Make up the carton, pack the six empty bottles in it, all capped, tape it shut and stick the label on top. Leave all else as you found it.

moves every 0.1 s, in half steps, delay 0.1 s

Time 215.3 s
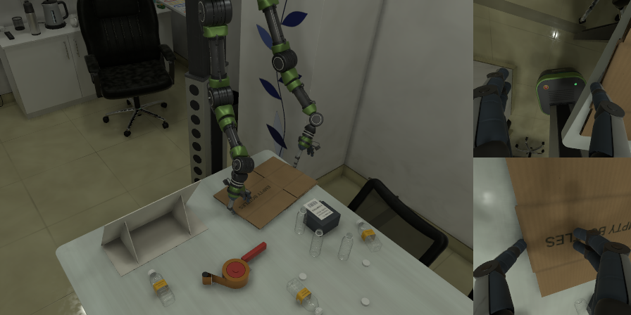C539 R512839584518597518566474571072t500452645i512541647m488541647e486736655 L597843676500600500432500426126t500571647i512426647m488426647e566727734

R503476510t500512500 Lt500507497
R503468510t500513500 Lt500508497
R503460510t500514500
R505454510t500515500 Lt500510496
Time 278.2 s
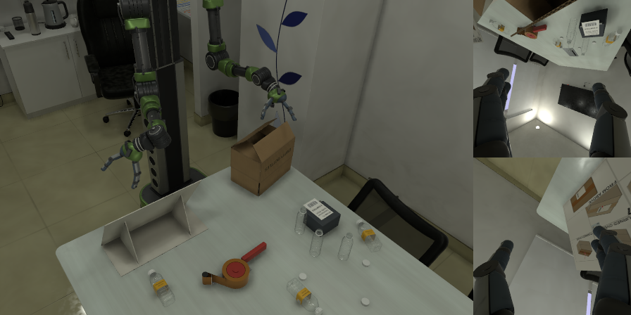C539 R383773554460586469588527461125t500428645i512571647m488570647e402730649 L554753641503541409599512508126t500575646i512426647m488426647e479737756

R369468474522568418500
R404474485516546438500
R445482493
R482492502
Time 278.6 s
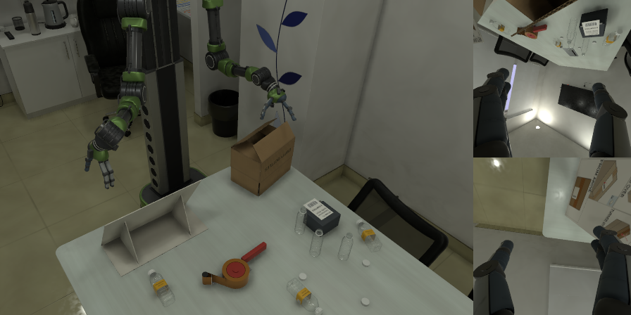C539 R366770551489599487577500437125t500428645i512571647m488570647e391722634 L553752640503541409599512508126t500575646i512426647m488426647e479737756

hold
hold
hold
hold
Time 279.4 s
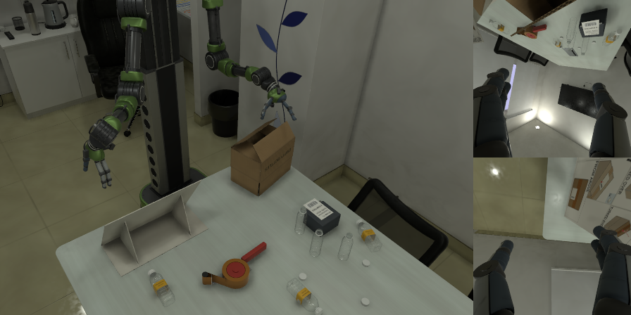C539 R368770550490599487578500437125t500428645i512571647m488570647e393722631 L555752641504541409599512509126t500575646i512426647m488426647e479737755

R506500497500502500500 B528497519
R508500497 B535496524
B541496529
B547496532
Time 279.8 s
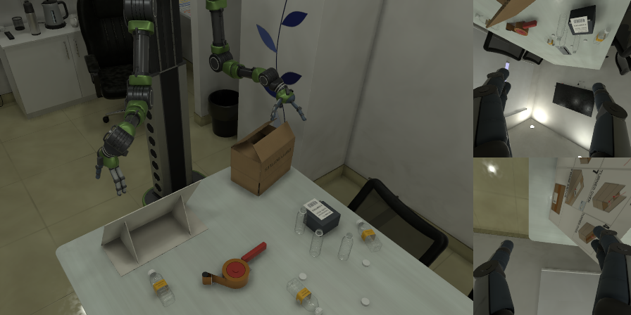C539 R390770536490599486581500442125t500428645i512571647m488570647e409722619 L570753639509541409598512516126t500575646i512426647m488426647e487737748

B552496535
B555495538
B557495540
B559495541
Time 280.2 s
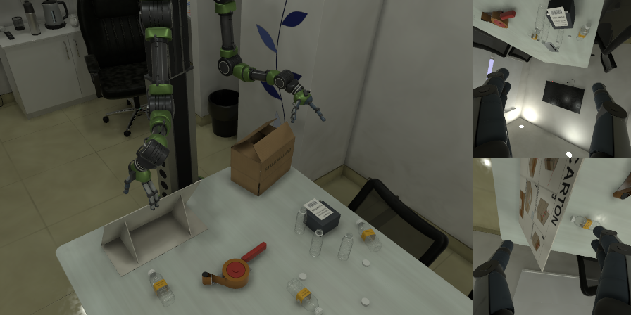C539 R432770514492599485588500452125t500428645i512571647m488570647e436722602 L598753638520541411595512527126t500575646i512426647m488426647e500737738

B559496540
B558495540
B555495538
B552495536
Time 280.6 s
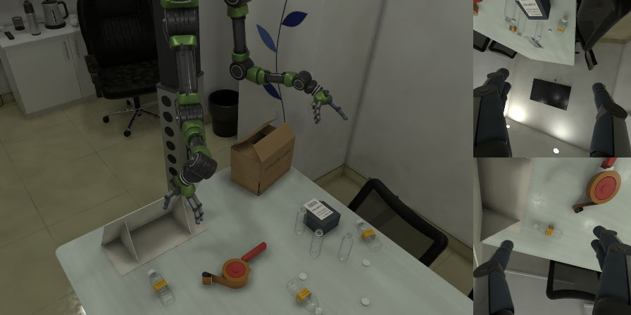C539 R468770500493599484592500461125t500428645i512571647m488570647e467722586 L620753640529541413592512537126t500575646i512426647m488426647e515737729

B547496532
B541497529
B534497524
B527497519
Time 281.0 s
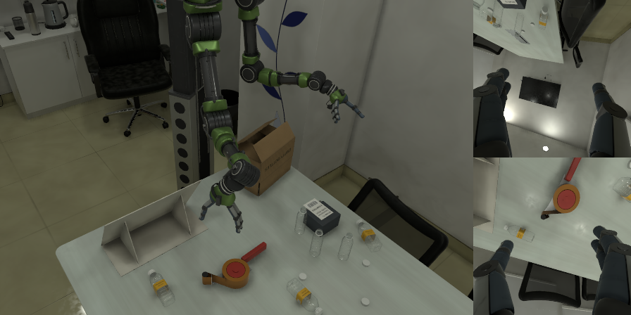C539 R499770492495599484595500469125t500428645i512571647m488570647e491722577 L639753644536541416589512544126t500575646i512426647m488426647e526737724

B520497514
B512499508
hold
hold
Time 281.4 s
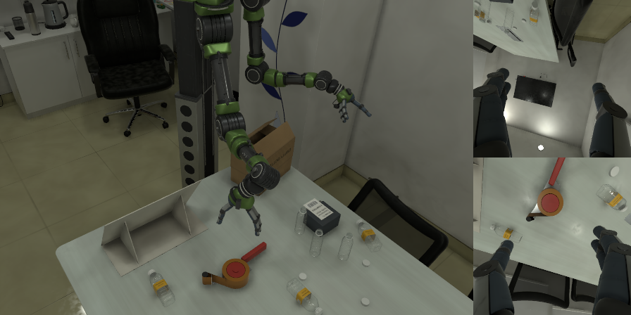C539 R509770489495599484596500471125t500428645i512571647m488570647e498722575 L645753646539541417588512547126t500575646i512426647m488426647e530737722

hold
hold
hold
hold
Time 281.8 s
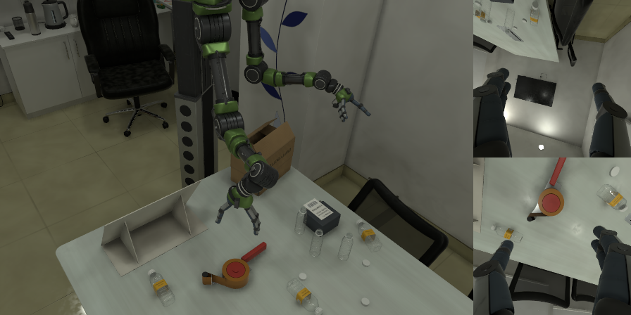C539 R508770490495599484596500471125t500428645i512571647m488570647e498722575 L644752646539541417588512547126t500575646i512426647m488426647e530737722

R500502502 L502502502
R498508504e500510500 L498510504e500510500
R496522504e500526500 L496522504e500526500
R496540504e502542498 L494542505e502542500
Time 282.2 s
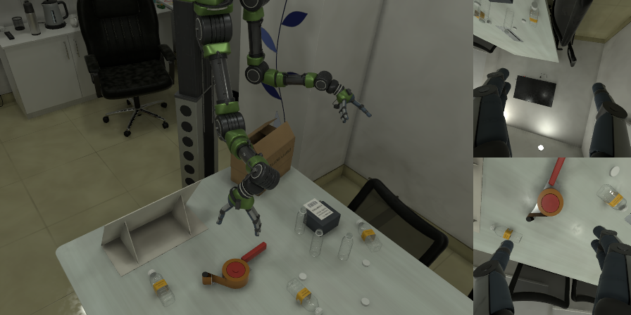C539 R509772490495599484596500471125t500428645i512571647m488570647e498723575 L645755646539541417588512547126t500575646i512426647m488426647e530738722

R498556502e502552498 L498558502e502552500
R500564502e502554498 L500566502e502556500
R500562502e502556500 L500562502e502556500
R500560502e500556500 L500560502e502556500
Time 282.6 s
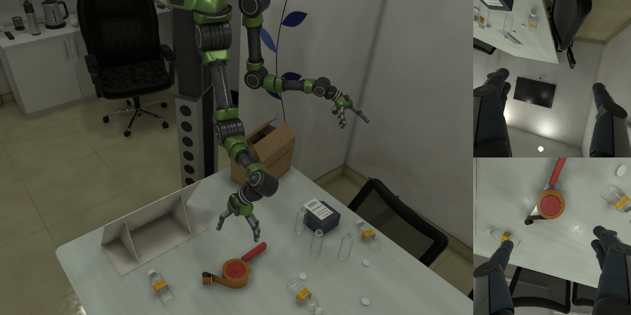C539 R509781490495599484596500471125t500428645i512571647m488570647e498732575 L645764646539541417588512547126t500575646i512426647m488426647e530747722

R498554504e500556500 L498556504e502556500
R496552504e500556498 L496554504e502556500
R498552504e502554498 L498552504e502556500
R498552502e502554498 L498550502e502556500
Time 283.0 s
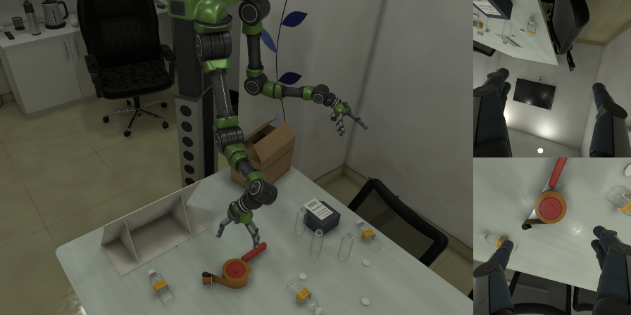C539 R509790490495599484596500471125t500428645i512571647m488570647e498741575 L645773646539541417588512547126t500575646i512426647m488426647e530756722

R500552502e502554498 L500552502e502556498
R500548502e502554498 L498550502e502556498
R498540502e502554498 L498542502e504556498
R498524502e502538498 L498526502e504540498
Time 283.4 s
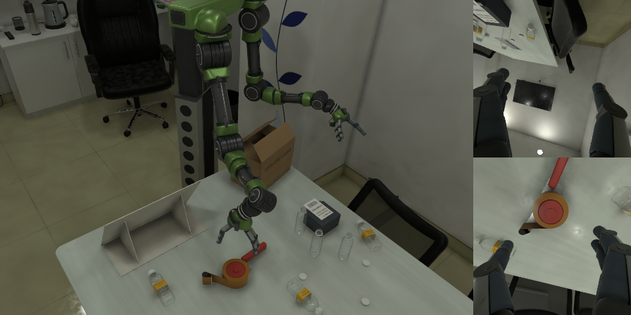C539 R509800490495599484596500471125t500428645i512571647m488570647e498750575 L645782646539541417588512547126t500575646i512426647m488426647e530765722

hold
hold
hold
R496520496496496498500
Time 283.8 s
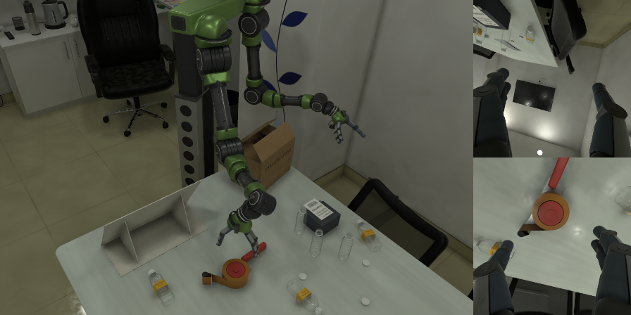C539 R509800490495599484596500471125t500428645i512571647m488570647e498753575 L645783646539541417588512547126t500575646i512426647m488426647e530768722

R491538493494492499500
R490546499496494500500
R491536507500500502500
R493520511502504502500
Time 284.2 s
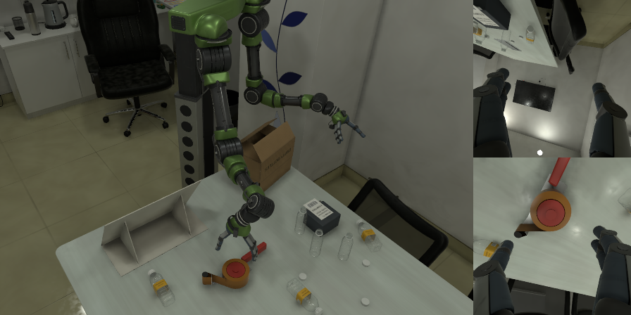C539 R507806489496598482597499474125t500428645i512571647m488570647e498754576 L645783646539541417588512547126t500575646i512426647m488426647e530768722

hold
R498502504502502500500
hold
hold
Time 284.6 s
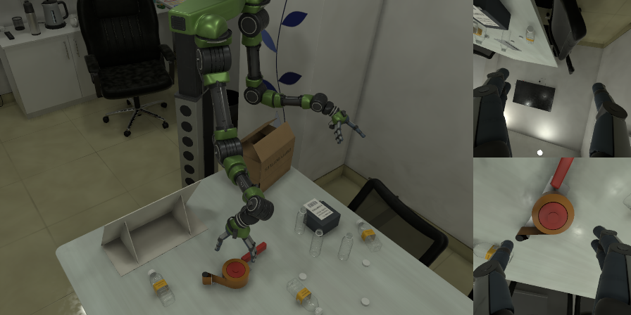C539 R507808489495598483596500472125t500428645i512571647m488570647e498753576 L645783646539541417588512547126t500575646i512426647m488426647e530768722

hold
R498538502
R500576500
R500608500
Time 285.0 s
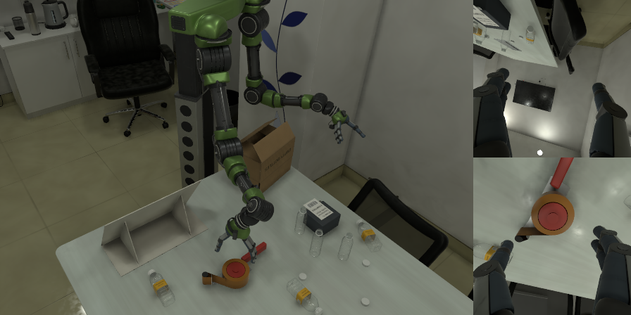C539 R507815489495599484596500472125t500428645i512571647m488570647e498753575 L645783646539541417588512547126t500575646i512426647m488426647e530768722

R500618500t500505500i500496500m500497500
R500620500i500495500m500496500
R500614502t500505500m500496500
R498582504t500505500i500496500m500496500
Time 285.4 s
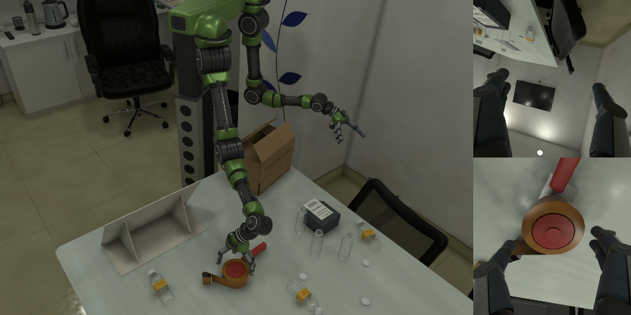C539 R507832489495599484596500472116t500433645i512566647m488566647e499750570 L645783646539541417588512547126t500575646i512426647m488426647e530768722

Rt500505500i500496500m500496500
Rt500505500i500496500
Rt500505500i500496500m500497500
R498498502500502500500t500505500i500496500m500497500
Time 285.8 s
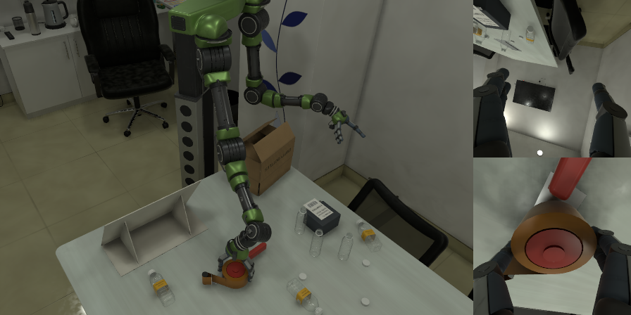C539 R507838489495598483596500472104t500440646i512562647m488562647e500748568 L645783646539541417588512547126t500575646i512426647m488426647e530768722

Rt500505500i500501500m500497500
Rt500499500m500497499
Rt500506501i500495501m500497500
Rt500521501i500482502m500485502
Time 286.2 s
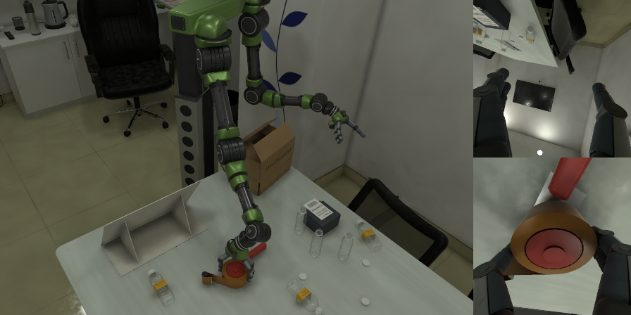C539 R507838489495599484596500472103t500441645i512562647m488560646e500747567 L645783646539541417588512547126t500575646i512426647m488426647e530768722

Rt500536498i500472501m500474502
Rt500539496i500469500m500470501
Rt500539495i500467500m500468500
hold
R500496504
R500494504
hold
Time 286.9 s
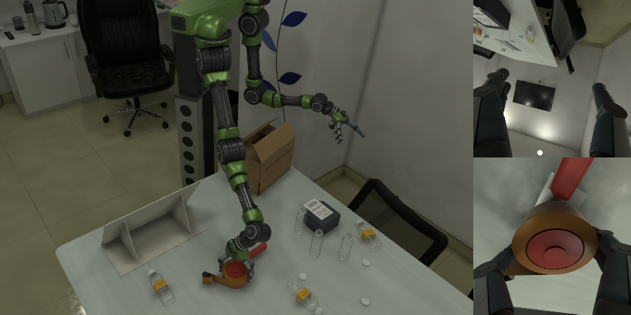C539 R507838489495599484596500472099t500445645i512561647m488560647e500748568 L645783646539541417588512547126t500575646i512426647m488426647e530768722

R500494504
hold
hold
hold
R498484502
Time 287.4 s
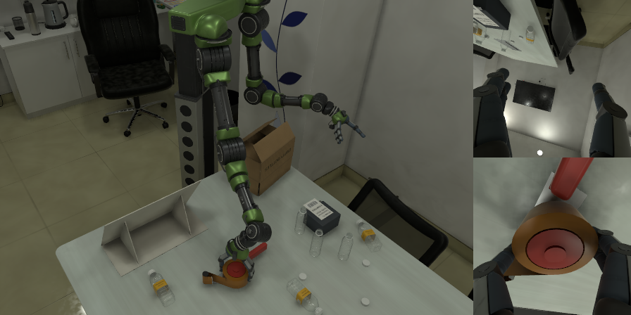C539 R507838489495599484596500472099t500445645i512561647m488560647e500748568 L645783646539541417588512547126t500575646i512426647m488426647e530768722

R498468502498500500500
R498440502
R498416502
R500386502
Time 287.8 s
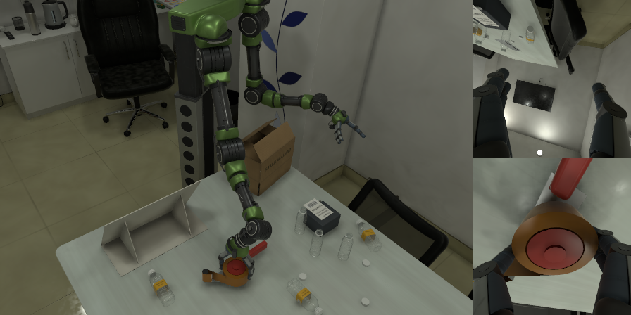C539 R507831489495598483596500472098t500445645i512561647m488560647e499751572 L645783646539541417588512547126t500575646i512426647m488426647e530768722

R507374507498500498500 L497500506498498504500
R541390528485508487500 L485504511486484521500
R581418553472516477500 L472510519474466541500t500496500i500504500m500504500
R612442578460524464500 L460514524463450556500t500488500i500512500m500512500
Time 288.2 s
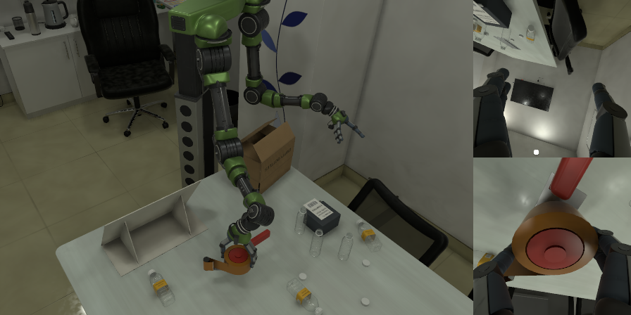C539 R515813493501597474594490467099t500445645i512561647m488560647e498756580 L642784647542539418580527554126t500572646i512429647m488429647e529768722

R623448589458528456500 L454516528460442562500m500512500
R622448597463526449500 L452514527458438562500t500499500i500499500m500501500
R618444598469522443500 L452516525458436562500t500495501i500503501m500503501
R615442596478516438500 L452514521457434560500t500499500i500500499m500501500
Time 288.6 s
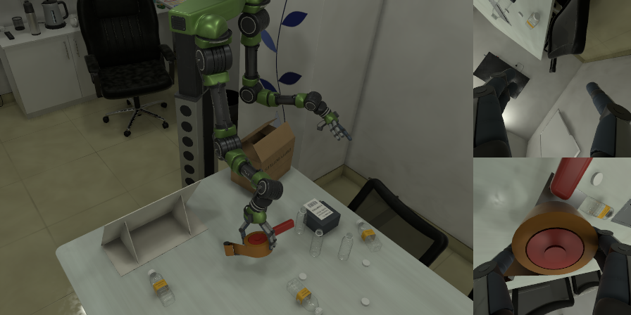C539 R533806505518587455584463460099t500445645i512561647m488560647e495764598 L636786651554538424549559564114t500566646i512434648m488435647e524768725

R615438592486508435500 L452514519459432560500t500494500i500505500m500505500
R617436588494498434500 L449512517459432558500t500493501i500506501m500506501
R618436585502488434500 L449512515461430558500t500490501i500507501m500507501
R622438581508478433500 L447512515461430556500t500501499i500499499m500499499
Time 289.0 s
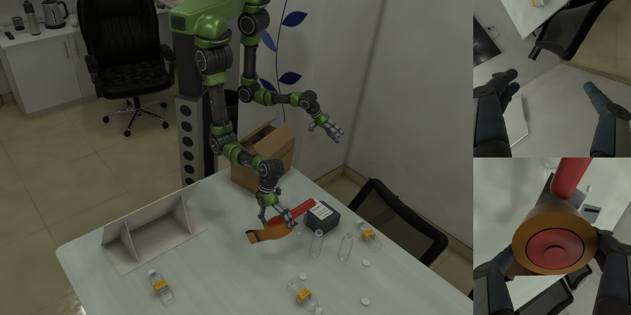C539 R555795521549572450562431462099t500445645i512561647m488560647e491767609 L627789654568543441495583555095t500555647i512443648m488443648e522768726

R628440579512470435500 L447512513461430556500t500500499i500500499m500501499
R631444574516462436500 L447510513463430556500t500506499i500497499m500496499
R633450572518458438500 L449510511463430556500t500504499
R633460572522454438500 L449506509463430558500
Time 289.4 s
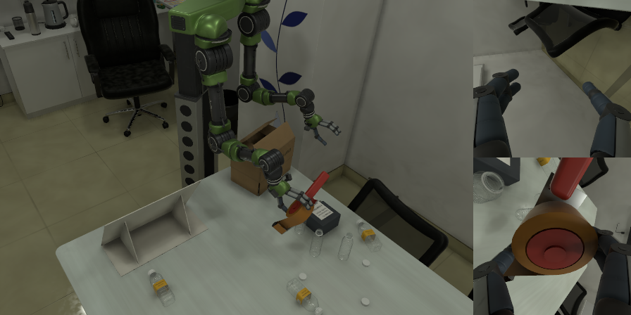C539 R577787533579553469543416466099t500445645i512561647m488560647e490767611 L619791656573555459452584526103t500561646i512440647m488440647e522768727

R631468574525454439500 L449506509465428557500
R626480577531456443500 L450504507465428559500
R620488579537460446500 L451502509467430559500
R610502584546466454500 L453498508468430561500
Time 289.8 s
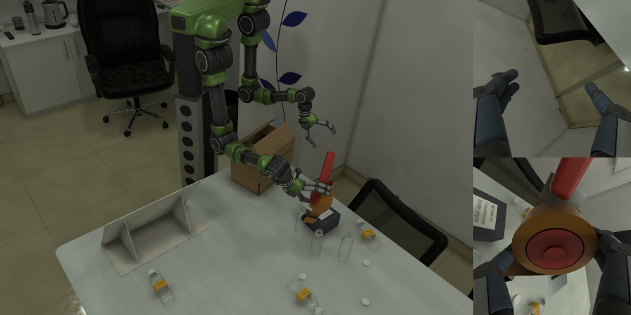C539 R598784547596529497525412459099t500445645i512561647m488560647e493766608 L611792657565572475424564486105t500562645i512440647m488440647e523768725

R603514589553474461500 L453496508470430563500
R587528598564484474500 L453494510470430565500
R574538608571492485500 L455490510472432569500
R555546621581500503500 L455486512476434570500
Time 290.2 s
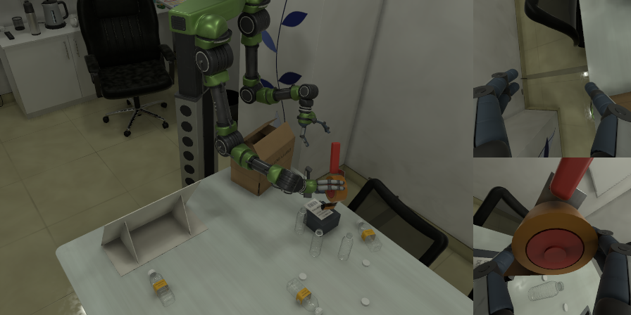C539 R611787560598513512518424437099t500445645i512561647m488560647e499765605 L604792658547587483420534451105t500562645i512440647m488440647e526768723

R538546623580504515500 L457484514480440570500
R519534595560504517500 L467488511487458551500
R507518554535502511500
L490498503497492512500
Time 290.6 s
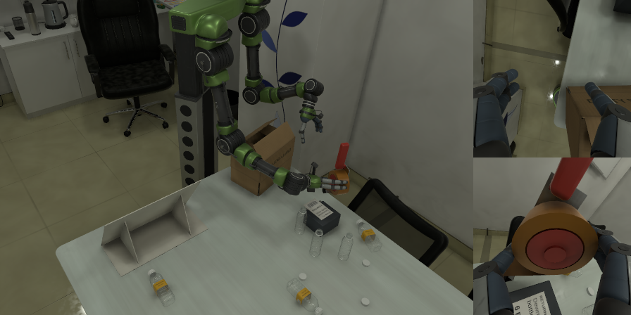C539 R616793577598515515521453414099t500445645i512561647m488560647e499765608 L598791660522596484430505429105t500562645i512440647m488440647e529768722

R498500504
hold
hold
hold
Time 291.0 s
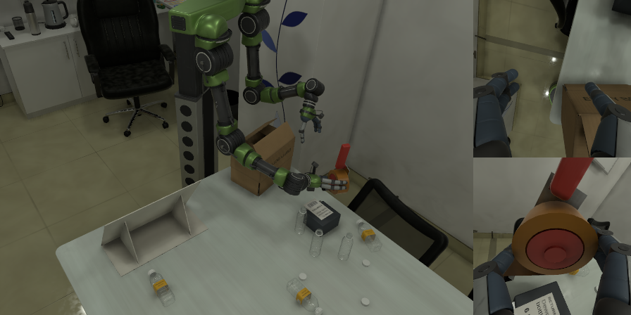C539 R616794577598515515521455413099t500445645i512561647m488560647e499765608 L598791660520597484430503428105t500562645i512440647m488440647e529768722

hold
L498500504
hold
L498500504
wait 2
R498492502 L496494502
R498482502e502486498 L496484502e500486500
R498466502e502468498 L498468502e500470500
